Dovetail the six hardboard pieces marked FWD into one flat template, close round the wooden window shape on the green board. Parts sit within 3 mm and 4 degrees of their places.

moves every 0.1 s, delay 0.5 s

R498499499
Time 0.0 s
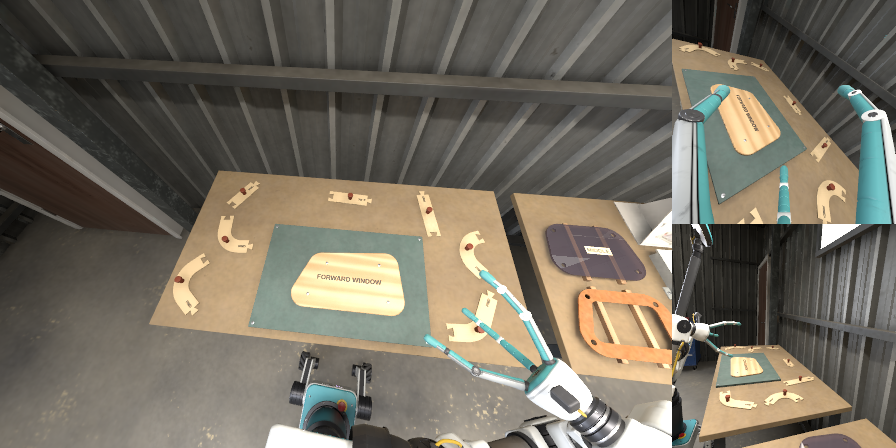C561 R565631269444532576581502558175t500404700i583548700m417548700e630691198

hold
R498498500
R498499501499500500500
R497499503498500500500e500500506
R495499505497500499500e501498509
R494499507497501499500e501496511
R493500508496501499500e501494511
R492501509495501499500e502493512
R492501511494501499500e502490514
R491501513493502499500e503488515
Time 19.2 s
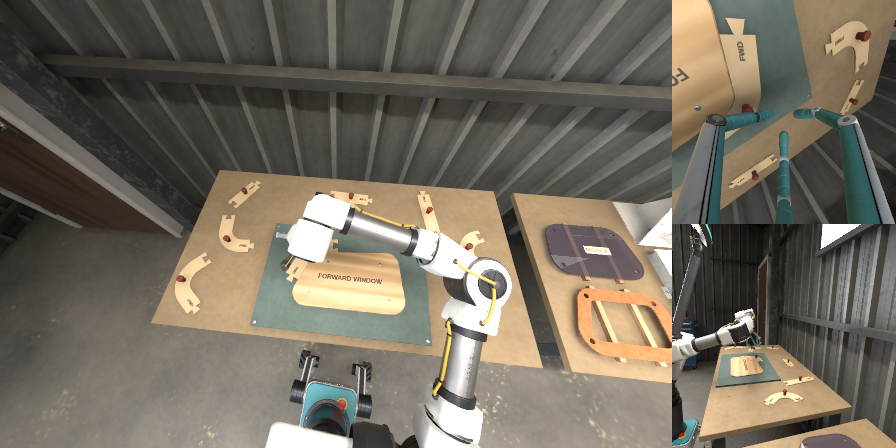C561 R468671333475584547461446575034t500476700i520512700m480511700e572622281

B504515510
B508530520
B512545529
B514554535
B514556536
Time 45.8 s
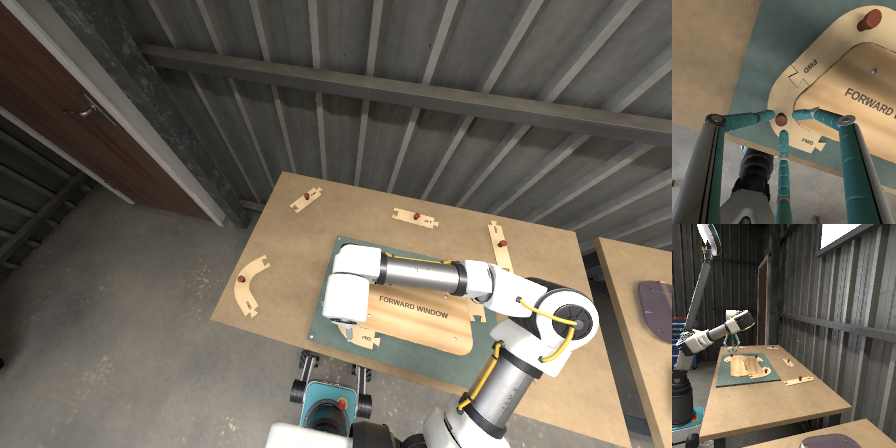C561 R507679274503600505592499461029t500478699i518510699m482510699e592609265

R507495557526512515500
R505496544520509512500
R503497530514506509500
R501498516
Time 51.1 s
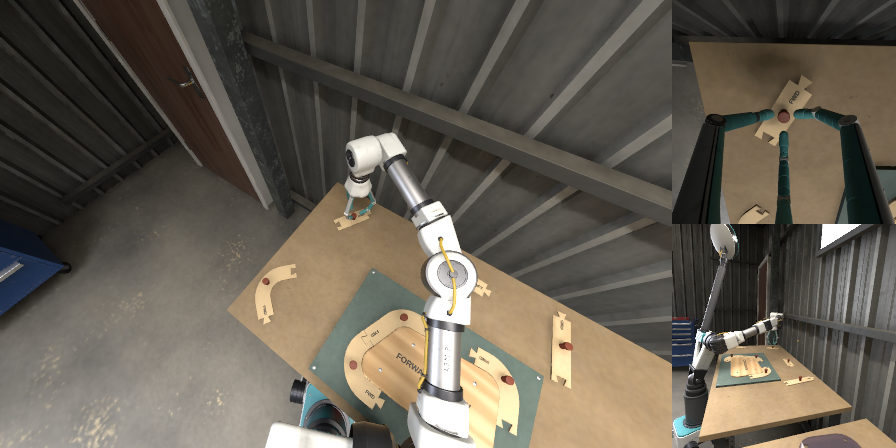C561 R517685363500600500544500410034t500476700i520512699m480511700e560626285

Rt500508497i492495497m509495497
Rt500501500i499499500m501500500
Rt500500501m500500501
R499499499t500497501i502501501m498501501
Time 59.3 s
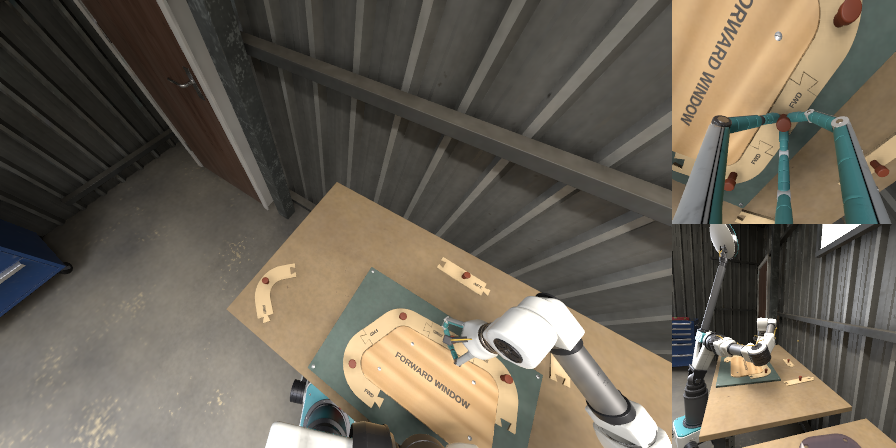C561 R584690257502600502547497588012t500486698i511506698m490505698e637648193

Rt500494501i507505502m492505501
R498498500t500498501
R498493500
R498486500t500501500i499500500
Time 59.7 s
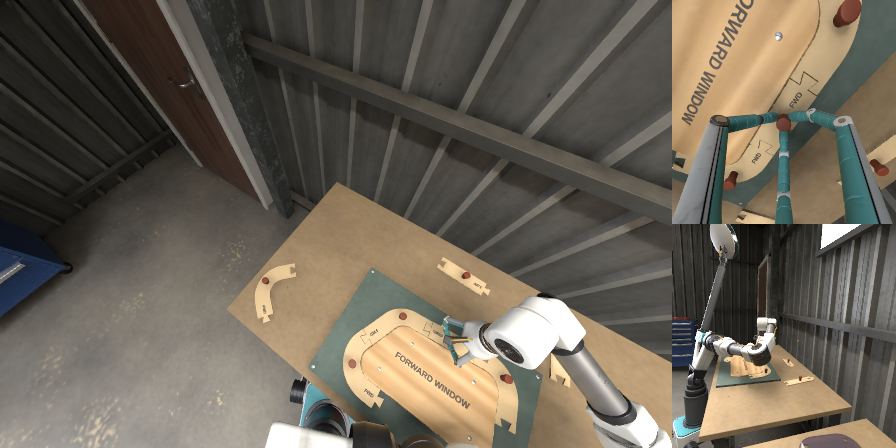C561 R584690257502600502547497588017t500484698i513507698m488507698e637647193

R496476501501501500500t500503499i494497499m505497499
R491467503502503501500t500501500i499499500m501499500
R479464510504508502500t500503500i496497499m505497499
R466465517507513505500t500499501i502501501m498501501
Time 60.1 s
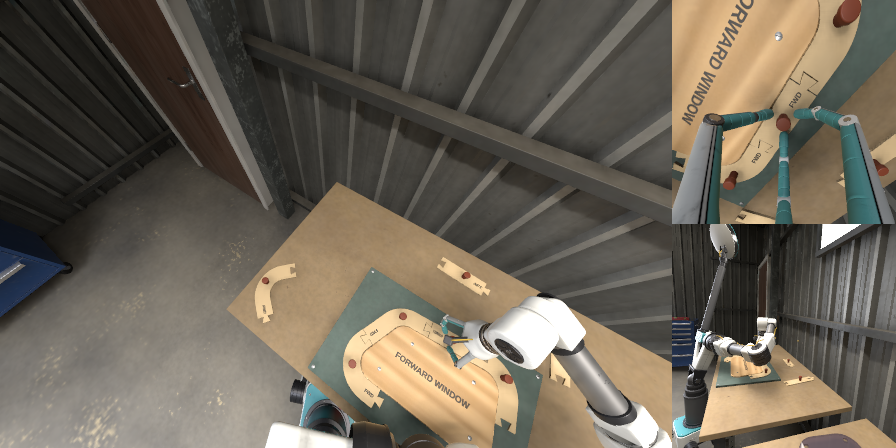C561 R584690257502600502547497588036t500475699i521512699m479512699e637647193

R450474527510520508500
R437483534512525511500
R429489539513529513500i501501500
R425493541513530515500
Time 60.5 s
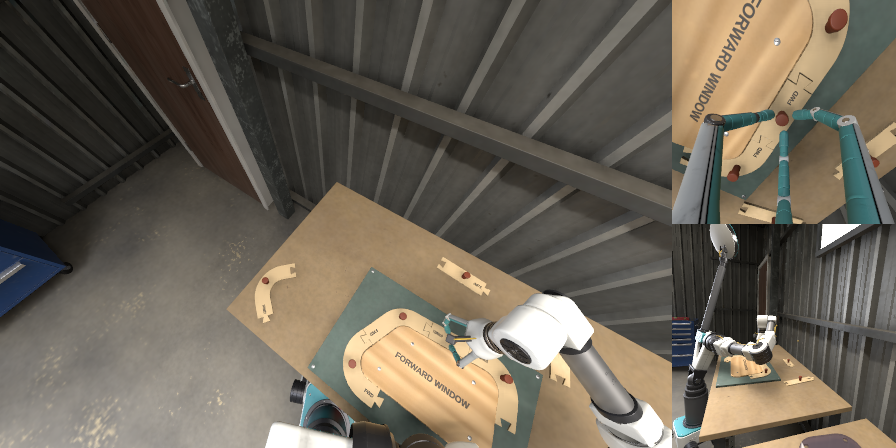C561 R583684257502600503548497588030t500477699i518511699m481511699e637646196

R424493541513531518500
R423494539512530520500
R422495536509530522500
R420496531505529525500
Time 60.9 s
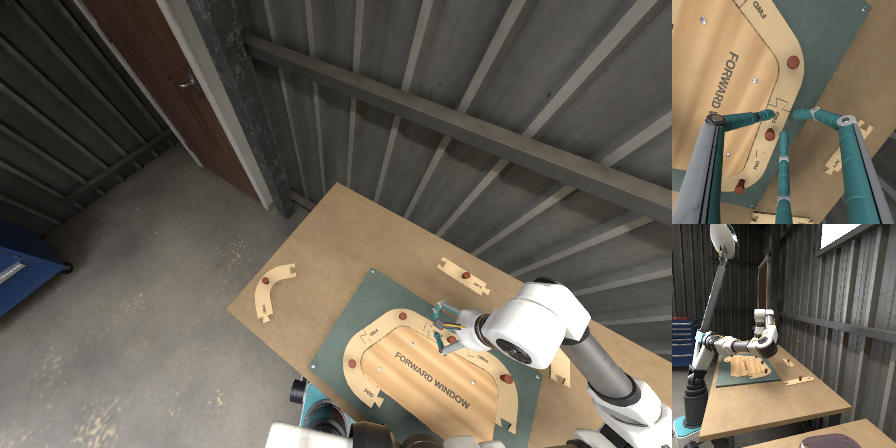C561 R569674266496599513565493576033t500476700i520511700m480511700e635639209

R417498525501529527500
R416499520497528529500
R415500516493528530500e470466529
R416501514490527529500e466463527
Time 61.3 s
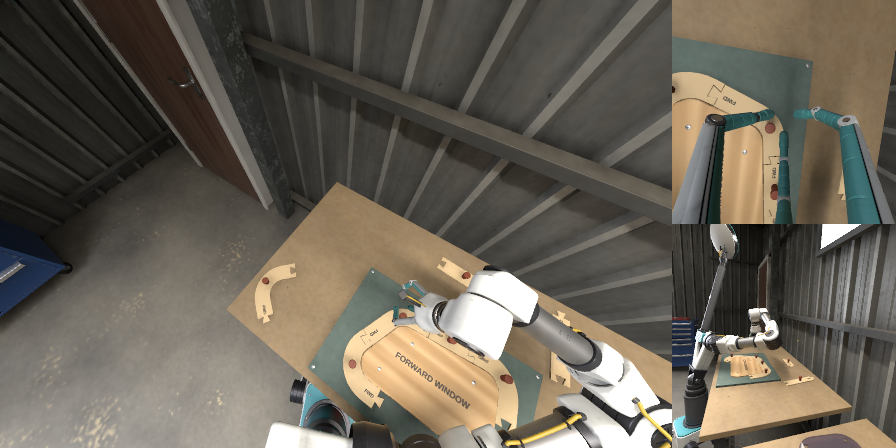C561 R544672281486595530588498548034t500476700i520512700m480512700e630633227

R419501512487527524500e456462532
R423503510483527518500e446475544
R428505511479528508500
R433505509476528500500
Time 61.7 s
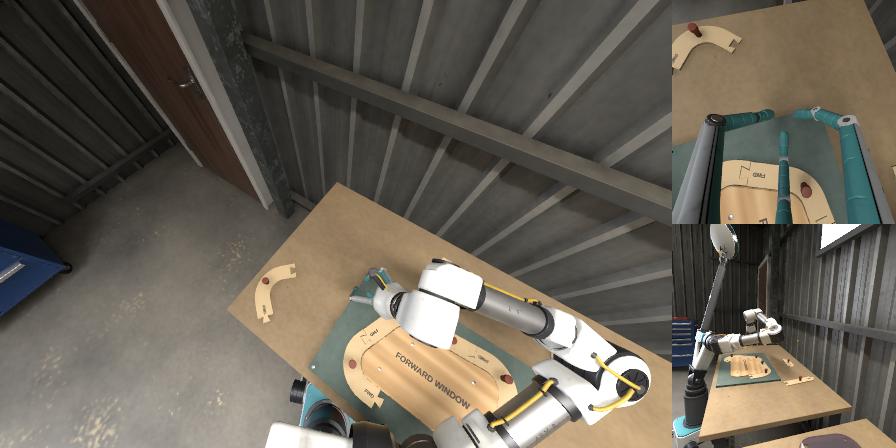C561 R516671291472587540596523517034t500476700i520512700m480512700e620628245

R436507508474529493500
R438508509474529490500e405480535
R439509509475530487500
R439509508478530486500
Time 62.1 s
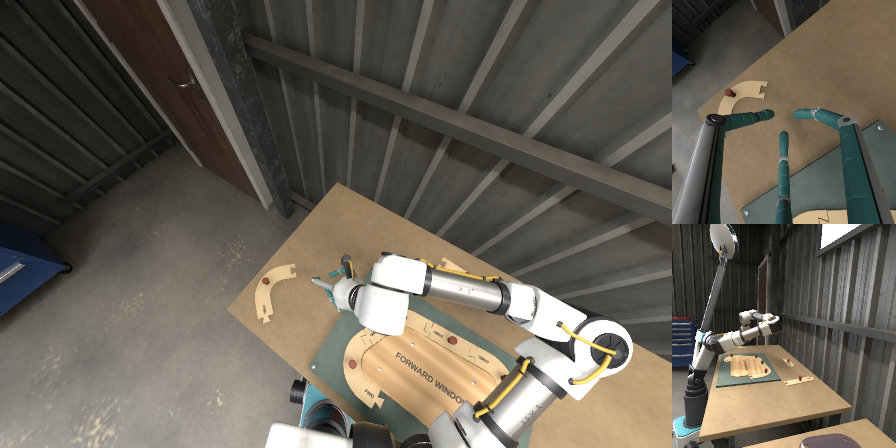C561 R489671296460583538585549483034t500476700i520512700m480512700e605616257

R442511507481527486500
R447514507486523487500
R456516506490517490500
R465516504495511494500
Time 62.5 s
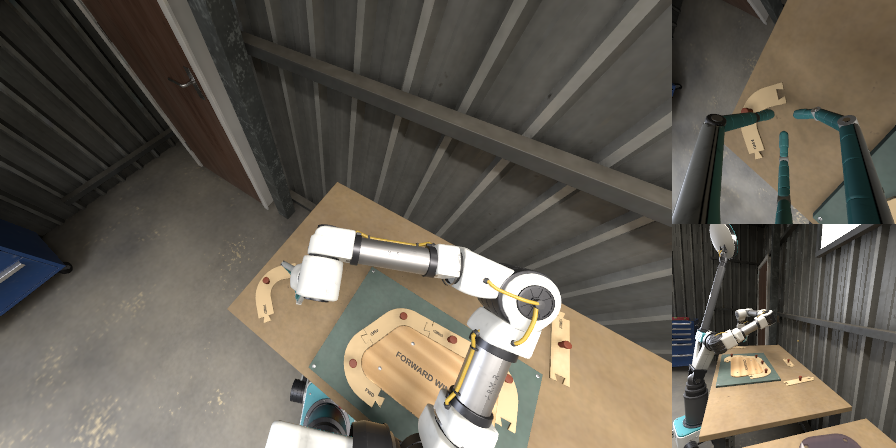C561 R469675299474594524575535443034t500476700i520512700m480512700e575607273

R476513502
R486510501500502499500
R493506500
hold
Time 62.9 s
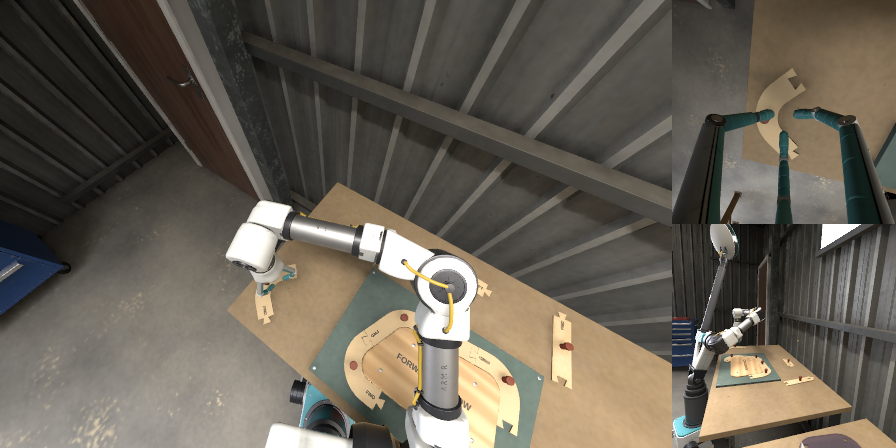C561 R451679300494600505555507417034t500476700i520512700m480512700e543605278

hold
hold
hold
hold
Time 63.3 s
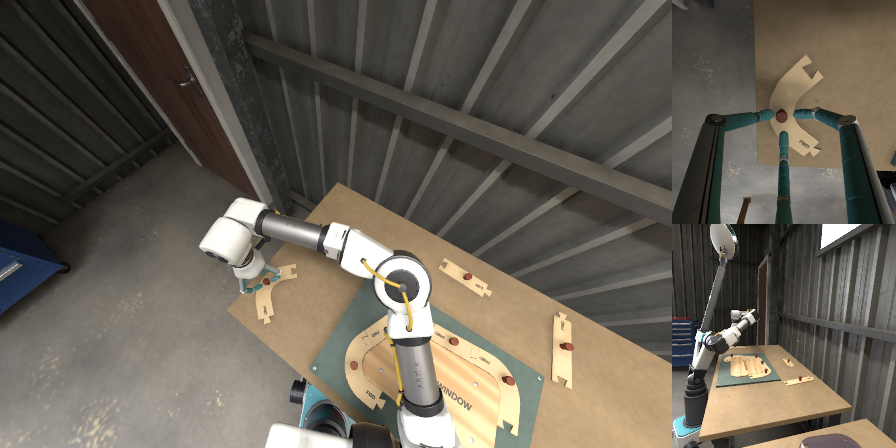C561 R443684301500600500547500412034t500476700i520512700m480512700e529609279

hold
R500499499
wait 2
R500503499
R500508498
R499514498
R499518498t500503500i497498500m503499500
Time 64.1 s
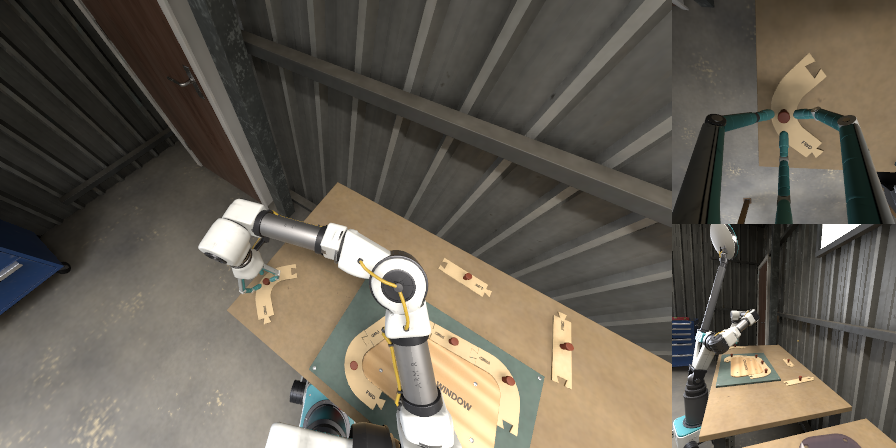C561 R442684301500600500547500412034t500476700i520512700m480512700e528609279

R499518499t500502499i497498499m503498499
R499516499t500507498i491495497m509495497
Rt500503500i498499500m502499500
R499504499t500504500i496497499m505497499
Rt500498502i502501502m498501502
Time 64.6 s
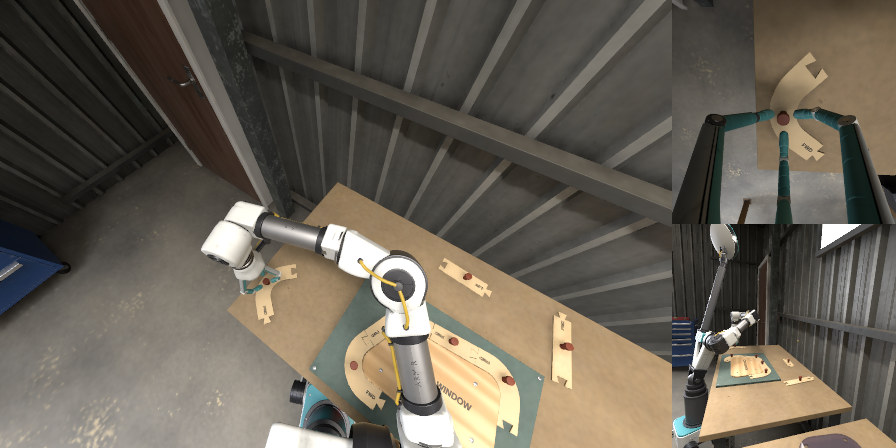C561 R442687301500600500547500412034t500476700i520512700m480512700e529610280

Rt500502500i498498500m502499500
Rt500506498i492496498m507496498
Rt500505500i497498500m503498500
Rt500502499i497499499m503498499
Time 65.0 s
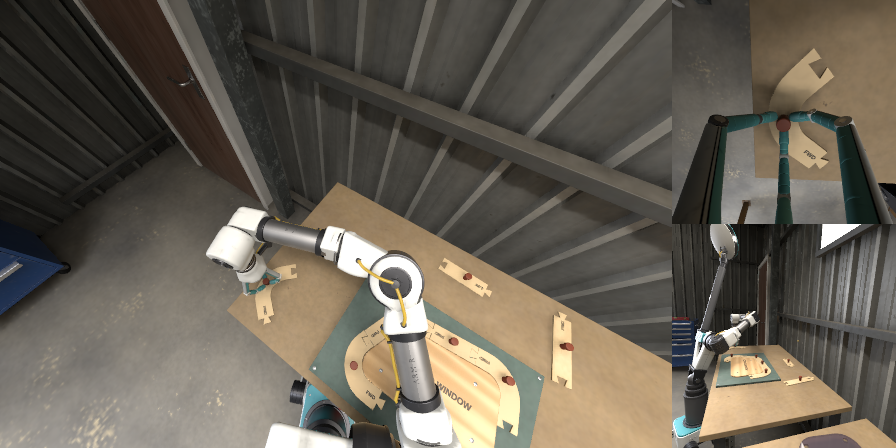C561 R442692301500600500547500412021t500482699i514508698m485508698e528613281

Rt500506498i492496497m508495497
Rt500511496i485492494m515491494
Ri486492494
hold
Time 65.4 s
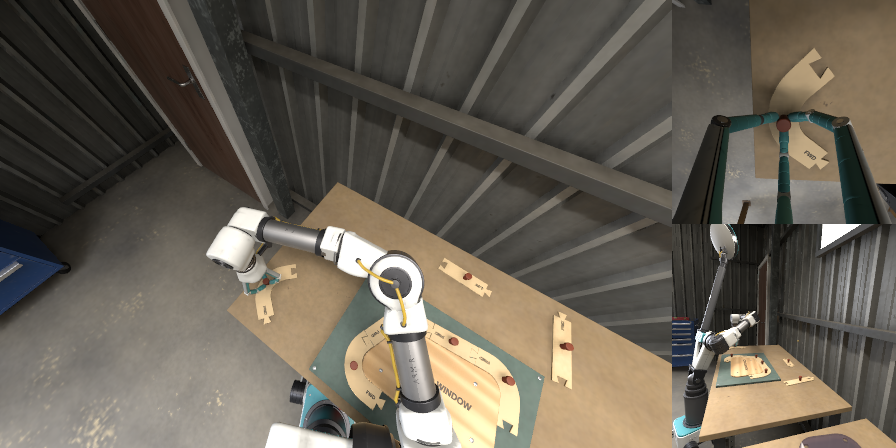C561 R442693301500600500547500412014t500485698i511506698m489507698e528613281

hold
R500493499
R500486499
R500474498500499500500
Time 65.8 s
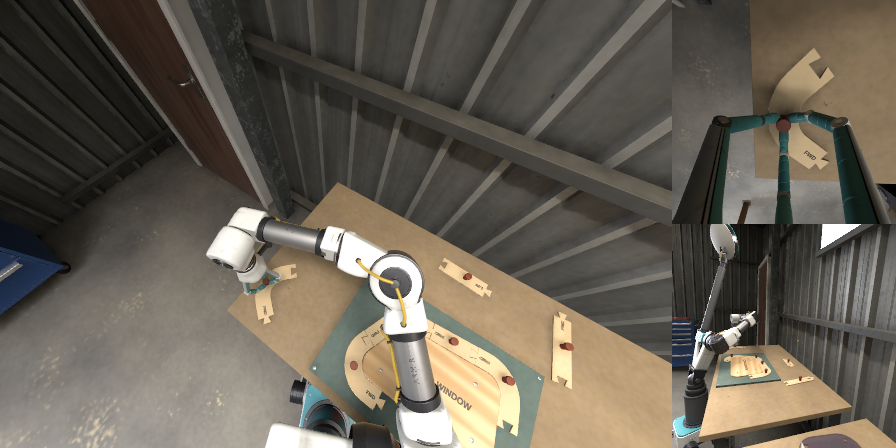C561 R442693301500600500547500412011t500487698i510505698m490506698e529613281

R502465497500497500500
R506461495500492500500
R512463493500485500500
R520473490500476500500e521489497
R526483487500468500500m514493494e529494500
